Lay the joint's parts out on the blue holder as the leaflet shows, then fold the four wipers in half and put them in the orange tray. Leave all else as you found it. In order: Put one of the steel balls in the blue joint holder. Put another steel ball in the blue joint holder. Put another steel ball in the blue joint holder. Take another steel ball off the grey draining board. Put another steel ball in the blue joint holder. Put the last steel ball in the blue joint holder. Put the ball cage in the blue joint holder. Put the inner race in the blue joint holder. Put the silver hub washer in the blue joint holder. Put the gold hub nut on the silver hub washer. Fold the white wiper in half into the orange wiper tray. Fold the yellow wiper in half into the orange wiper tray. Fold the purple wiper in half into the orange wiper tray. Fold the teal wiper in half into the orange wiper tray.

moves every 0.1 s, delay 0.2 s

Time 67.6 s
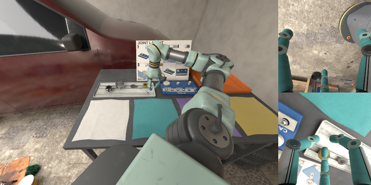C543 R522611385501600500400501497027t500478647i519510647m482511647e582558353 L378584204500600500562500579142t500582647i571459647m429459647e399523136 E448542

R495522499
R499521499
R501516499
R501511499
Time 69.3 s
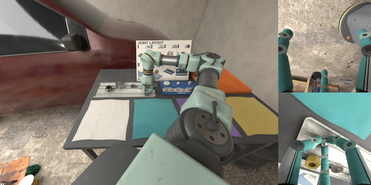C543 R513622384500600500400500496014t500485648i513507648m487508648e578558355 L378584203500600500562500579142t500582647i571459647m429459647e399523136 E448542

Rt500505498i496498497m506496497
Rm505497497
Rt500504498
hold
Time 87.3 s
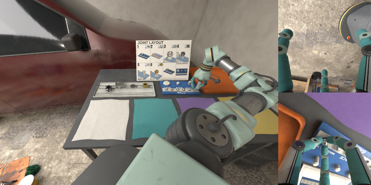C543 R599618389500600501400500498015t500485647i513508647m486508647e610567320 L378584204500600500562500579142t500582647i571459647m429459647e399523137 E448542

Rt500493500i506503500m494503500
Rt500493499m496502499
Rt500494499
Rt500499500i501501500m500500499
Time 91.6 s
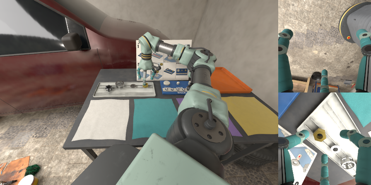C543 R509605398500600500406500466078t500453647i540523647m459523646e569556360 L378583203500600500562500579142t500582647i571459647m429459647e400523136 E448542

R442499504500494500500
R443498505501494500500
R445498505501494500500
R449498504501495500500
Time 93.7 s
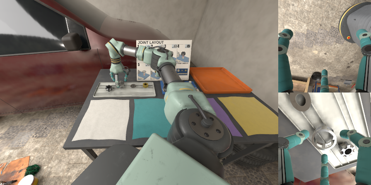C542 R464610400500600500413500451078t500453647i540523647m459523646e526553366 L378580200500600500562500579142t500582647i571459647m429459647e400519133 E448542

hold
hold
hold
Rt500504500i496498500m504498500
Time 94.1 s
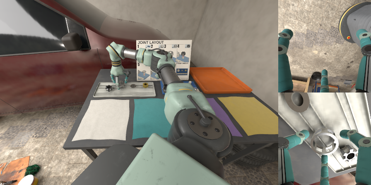C542 R464614400500600500413500451078t500453647i540523647m459523646e526555366 L378579200500600500562500579142t500582647i571459647m429459647e400519133 E448542

Rt500505500
Rt500505500i496497500m504498500
Rt500505500i495497500m504498500
Rt500505500i495497500m504498500
Rt500505500i495497500m504498500
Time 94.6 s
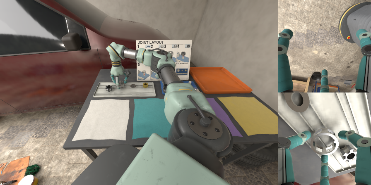C542 R464614400500600500413500451069t500458647i537521647m463521646e526555366 L378579200500600500562500579142t500582647i571459647m429459647e400519133 E448542

Rt500505500i495497500m504498500
Rt500501500i499500500m504498500
Rm504498500
Rt500505499i494496498m504497499
Rt500510497i488493496m509495497
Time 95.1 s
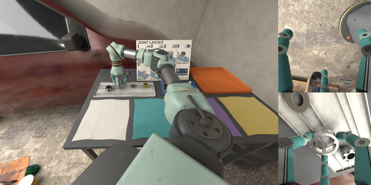C542 R464614400500600500413500451060t500462647i533519647m467519647e526555366 L378579200500600500562500579142t500582647i571459647m429459647e400519133 E448542

Rt500513496i483490494m513492495
Ri485491495m514492496
hold
Rt500511497
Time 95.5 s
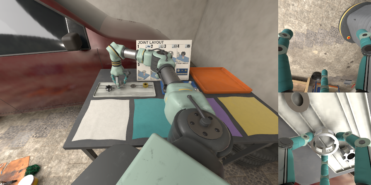C542 R464614400500600500413500451057t500464646i531519646m468518646e526555366 L378579200500600500562500579142t500582647i571459647m429459647e400519133 E448542

Ri486490495
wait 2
R501494499
R501488499
R501480499
R502475499
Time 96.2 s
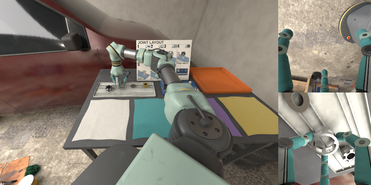C542 R464614400500600500413500451057t500464646i531518646m468518646e526555366 L378579200500600500562500579142t500582647i571459647m429459647e400519133 E448542

R508473499
R517476500
R531483501
R542491502500501500500
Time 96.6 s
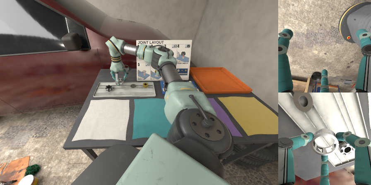C542 R465607400500600500413500451057t500464646i531518646m468518646e527552366 L378580200500600500562500579142t500582647i571459647m429459647e400519133 E448542

R550496503
R553498503
R553498503
R553499502
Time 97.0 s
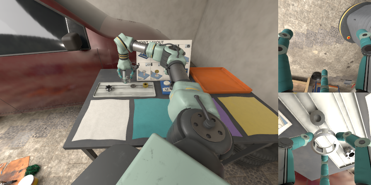C542 R477603401500600500412500452057t500464646i531518646m468518646e538550366 L378579200500600500562500579142t500582647i571459647m429459647e400519133 E448542

R552499502
R552499502
R552498503
R553498503
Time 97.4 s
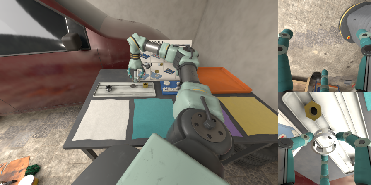C543 R497607405500600500412500452057t500464646i531518646m468518646e554555365 L378584203500600500562500579142t500582647i571459647m429459647e400523136 E448542

R553498503i487489496m514493496
R552498502
R552498502
R552499502
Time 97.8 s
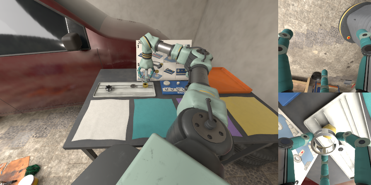C543 R515607406500600500412500452057t500464646i532518646m469519646e566556361 L378584203500600500562500579142t500582647i571459647m429459647e400523136 E448542

R550499502
R548498502i485491495
R545498502
R542498502
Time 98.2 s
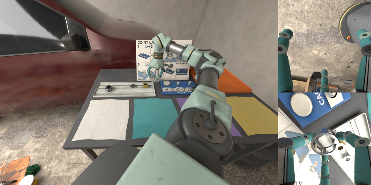C543 R531608407500600500412500452057t500464646i532518646m469519646e577557355 L378584203500600500562500579142t500582647i571459647m429459647e399523136 E448542

R538498502
R534499501
R528500500
R522503500
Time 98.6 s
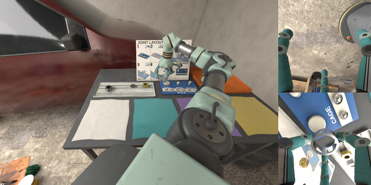C543 R544607408500600500412500452057t500464646i532518646m469519646e584558351 L378584203500600500562500579142t500582647i571459647m429459647e399523136 E448542

R515506500
R509509500
R504510499
R501508499
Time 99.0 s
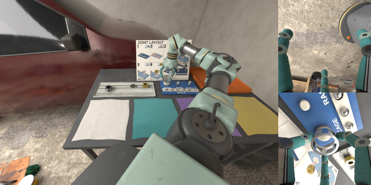C543 R552609409500600500412500452057t500464646i532518646m469519646e587558348 L378584203500600500562500579142t500582647i571459647m429459647e399523136 E448542

R500505498
hold
hold
Rm513491495
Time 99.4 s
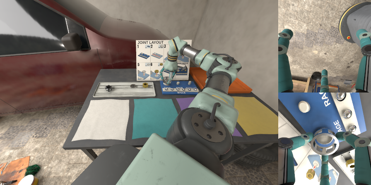C543 R553612409500600500412500452057t500464646i532518646m469519646e588559348 L378584203500600500562500579142t500582647i571459647m429459647e399523136 E448542

hold
hold
R501499500
R501501500
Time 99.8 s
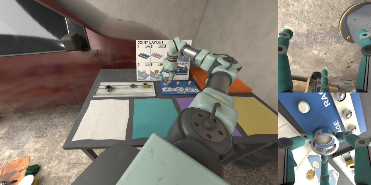C543 R553613408500600500412500452056t500464646i532518646m469518646e588559348 L378584203500600500562500579142t500582647i571459647m429459647e399523136 E448542

R500503501
R500504500
R500504500
R500504499
R500504499
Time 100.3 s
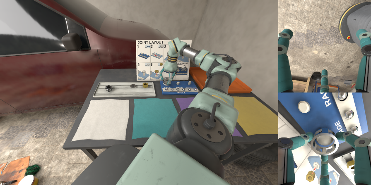C543 R553614409500600500412500452056t500464646i532518646m469518646e588559348 L378584203500600500562500579142t500582647i571459647m429459647e399523136 E448542

R500504499
R500504499
R500503499
hold
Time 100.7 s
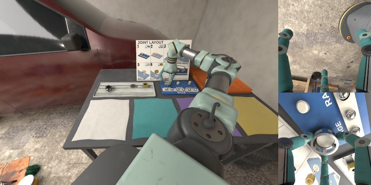C543 R553616409500600500412500452056t500464646i532518646m469518646e588559348 L378584203500600500562500579142t500582647i571459647m429459647e399523136 E448542

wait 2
Rt500509498i489493497m510494497
Rt500503499i496498499m503498499
Rt500499500i501500500m499500500
Rt500498500i502501500m498501500
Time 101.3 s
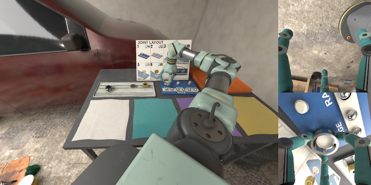C543 R553617409500600500412500452058t500463646i532518646m468519646e588559348 L378584203500600500562500579142t500582647i571459647m429459647e399523136 E448542

Rt500497500i503501500m498502500
Rt500496500i504502500m497502500
Rt500495500i504503500m496502500
hold
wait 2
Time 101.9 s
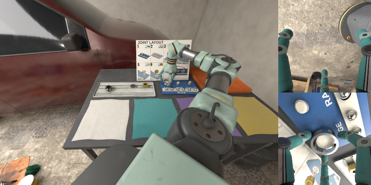C543 R553617409500600500412500452068t500458646i537521647m464521646e588559348 L378584203500600500562500579142t500582647i571459647m429459647e399523136 E448542

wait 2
R500492499
R500484499
R499473498
R495467497
R482471495501501501500
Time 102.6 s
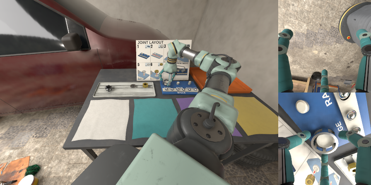C543 R553616409500600500412500452071t500456646i537522646m463521646e588559348 L378584203500600500562500579142t500582647i571459647m429459647e399523136 E448542

R467480492502503501500
R454490490503505501500
R447495489503506501500
R445498489503506501500
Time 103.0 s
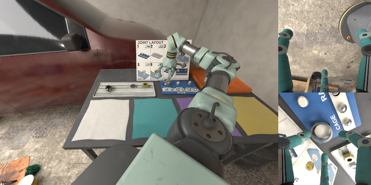C543 R548607408499600501411500453071t500456646i537522646m463521646e586558349 L378584203500600500562500579142t500582647i571459647m429459647e399523136 E448542

R444498488502506501500
R444498488503506501500
R444498488503507501500
R445499488503507501500e469494517 Le499500501
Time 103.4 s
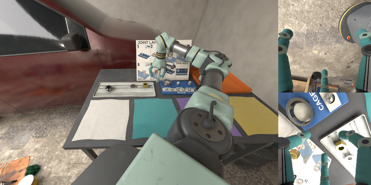C543 R530606405499600505408501460071t500456646i537522646m463521646e580557353 L378584204500600500562500579142t500582647i571459647m429459647e399523136 E448542

R445499488503506501500
R445498488503506501500
R445498488503506501500
R444498488503506501500
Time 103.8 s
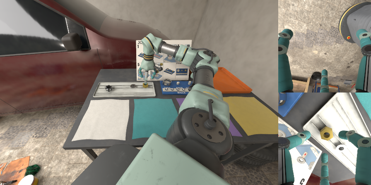C543 R511606402499600508406502467071t500456646i537522646m463521646e571556359 L378584203500600500562500579142t500582647i571459647m429459647e399523136 E448542

R444498488503506501500
R444499488502506501500
R445498489502506501500
R445498489503506501500
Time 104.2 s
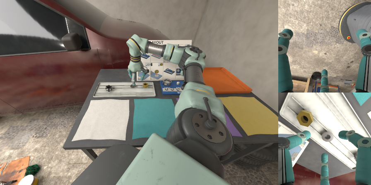C543 R493606398499599512404502474071t500456646i537522646m463521646e558555364 L378584203500600500562500579142t500582647i571459647m429459647e400523136 E448542

R445498489503506501500
R445499488503506501500e450497505
R446499488503506501500e448497503
R449498489503506501500e452497500
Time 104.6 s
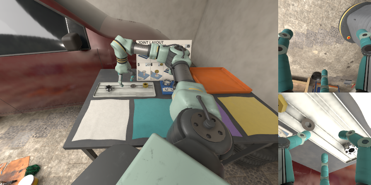C543 R476606395499599514402502480071t500456646i537522646m463521646e542554368 L378584203500600500562500579142t500582647i571459647m429459647e400523136 E448542

R454498490503506501500
R461500492502505501500
R468502494502504501500
R478507497
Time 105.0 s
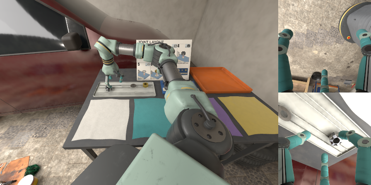C542 R456601389499598518401502487071t500456646i537522646m463521646e525548366 L378579200500600500562500579142t500582647i571459647m429459647e400519133 E448542

R487512500
R495514502
R498512502
R500507501
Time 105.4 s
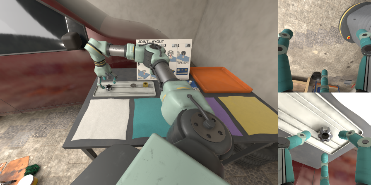C542 R448602386500598519400501491071t500456646i537522646m463521646e518548364 L379578199500600500561500579142t500582647i571459647m429459647e402518132 E448542

R501503500
hold
hold
hold
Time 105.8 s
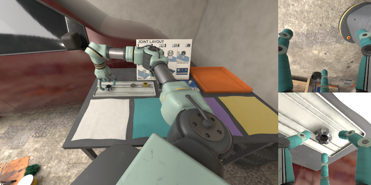C542 R447606387499598519400501491071t500456646i537522646m463521646e517550364 L379578199500600500561500579142t500582647i571459647m429459647e402518132 E448542

hold
hold
R501499500
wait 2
R501502501t500505500i496497500m504498500
R501504502
R501507503t500505500i496497500
R501507503t500505500i496498500m504498500
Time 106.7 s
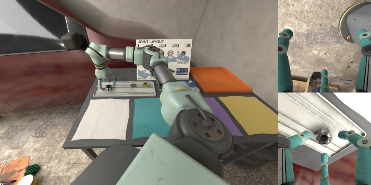C542 R447606387499598519400501490067t500459646i536521647m464521646e517551364 L379578199500600500561500579142t500582647i571459647m429459647e402518132 E448542

R501508503t500505500i496498500
R501508503500501500500m504498500
R501508502t500503499i495497499m504498499
R501508502t500500501i499499500m501499500
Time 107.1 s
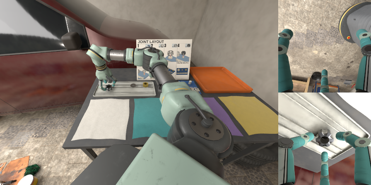C542 R447609388499598519400501490057t500464646i532518647m468519646e517552364 L379578199500600500561500579142t500582647i571459647m429459647e402518132 E448542

R501507501t500499500
R501507501
Rm500500501
hold
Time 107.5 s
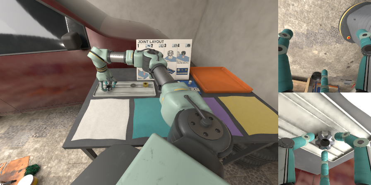C542 R447612389500598519400501491053t500465647i529517646m470517646e517554364 L379578199500600500561500579142t500582647i571459647m429459647e402518132 E448542

hold
Rt500501500
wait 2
Rt500504500i496498500m505497500
Rt500504500
Rt500504500i496498500m505497500
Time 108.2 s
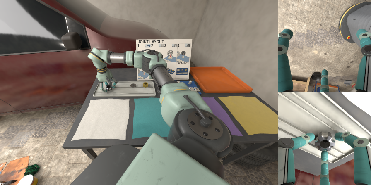C542 R447613389500598519400501491052t500466646i530517646m470517647e517555364 L379578199500600500561500579142t500582647i571459647m429459647e402518132 E448542

Rt500504500i496498500m505497500
Rt500504500i500501500m502499500
Rt500502500i496498499m504498499
Rt500506497i490494496m510494495
Rt500511496i483490493m516490493
Rt500512495i483490492m517490492
Ri483491493
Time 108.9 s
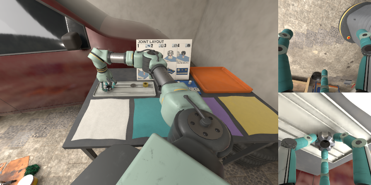C542 R447613389500598519400501491043t500471647i526515647m475515647e517555364 L379578199500600500561500579142t500582647i571459647m429459647e402518132 E448542

Rm516492493
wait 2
R501494499
R501488499
R501480498
R502474498
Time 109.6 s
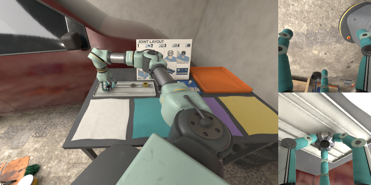C542 R447613389500598519400501491040t500472646i525514646m476513646e517555364 L379578199500600500561500579142t500582647i571459647m429459647e402518132 E448542

R505469498
R510468499
R523475501499500500500
R536485504497500500500
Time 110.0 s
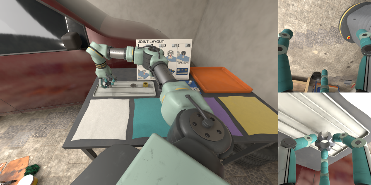C542 R448605389500598519400501491040t500472646i525514646m476513646e517551364 L379578199500600500561500579142t500582647i571459647m429459647e402518132 E448542

R547493506496500500500
R552497507496500500500
R553498506496500500500i484490493m516493493
R552498506496500500500
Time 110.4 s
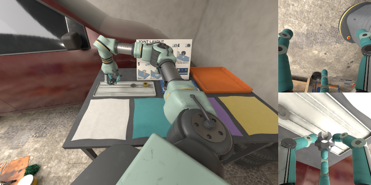C542 R459600390499599516400501491040t500472646i525514646m476513646e526548365 L379578199500600500561500579142t500582647i571459647m429459647e402518132 E448542

R552498506496500500500
R552498507496500500500
R552499507496500499500
R552499507496500499500
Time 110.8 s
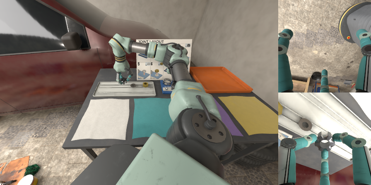C542 R473599394499599512400500491040t500472646i526514646m477514646e539548366 L377577200500600500561500579142t500582647i571459647m429459647e400517133 E448542

R552499506496500499500
R552498506496500500500
R552498506496500500500
R551498507496500500500
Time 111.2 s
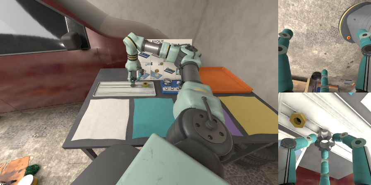C542 R490600397500600507400501490040t500472646i526514646m477514646e552549363 L377577200500600500561500579142t500582647i571459647m429459647e400517133 E448542

R551498507
R551498506497500500500
R552498506497500500500
R552498506
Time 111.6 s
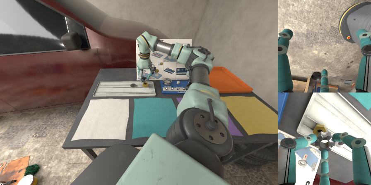C542 R507599399500600503400500490040t500472646i526514646m477514646e564550359 L377577200500600500561500579142t500582647i571459647m429459647e400517133 E448542

R552498505
R551498505
R552498505500500499500
R552498505
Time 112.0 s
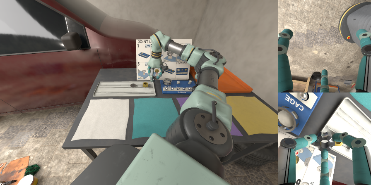C542 R524600401499600500400499490040t500472646i526514646m477514646e574551354 L377577200500600500561500579142t500582647i571459647m429459647e400517133 E448542

R552498504
R551498505
R549498504i483491493m515491494
R548498504
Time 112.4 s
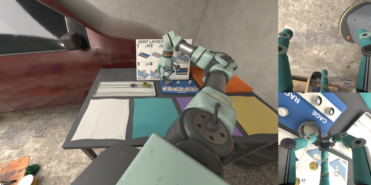C542 R541600404500600500400500490040t500472646i526514646m477514646e582553349 L377577200500600500561500579142t500582647i571459647m429459647e400517133 E448542

R544498504e512504489
R541498504e509504491
R537498503e506503493
R533498502e506502494
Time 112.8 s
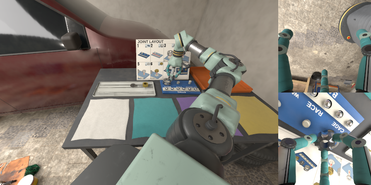C542 R557600406500600500400500490040t500472646i525514646m476513646e588554344 L377577200500600500561500579142t500582647i571459647m429459647e400517133 E448542

R527500502
R522503501
R514506500
R508509500
